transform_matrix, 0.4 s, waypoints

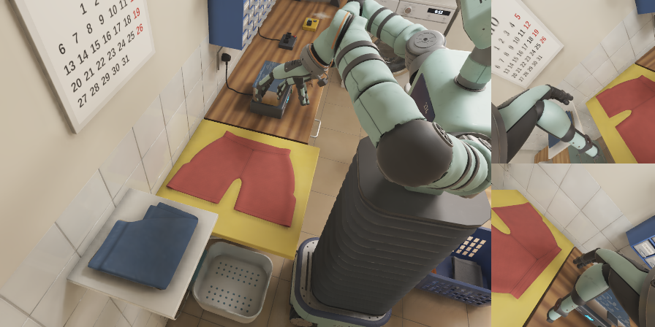R 392 -197 1102, -7 4 -100, 98 -17 -7, 81, tips 13 -10 103, 18 89 104, 3 90 105. L 424 112 1332, 0 0 -100, -100 0 0, 81, tips 13 10 103, 18 -89 104, 3 -89 105. Base. Camera 410 744 1810, 9 -65 -75, -98 -19 4
right matrix: 0.177 0.982 -0.066 0.392 0.984 -0.174 0.044 -0.197 0.031 -0.073 -0.997 1.102; gripper: 0.081; thumb: 0.013 -0.010 0.103; index: 0.018 0.089 0.104; middle: 0.003 0.090 0.105
left matrix: 0.000 -1.000 0.002 0.424 -1.000 0.000 -0.002 0.112 0.002 -0.002 -1.000 1.332; gripper: 0.081; thumb: 0.013 0.010 0.103; index: 0.018 -0.089 0.104; middle: 0.003 -0.089 0.105
base: 0.000 0.000 0.000

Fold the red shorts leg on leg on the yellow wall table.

right matrix: 0.110 0.994 -0.004 0.390 0.994 -0.110 0.000 -0.169 -0.001 -0.004 -1.000 1.101
left matrix: 0.000 -1.000 0.001 0.423 -1.000 0.000 -0.002 0.112 0.002 -0.001 -1.000 1.332
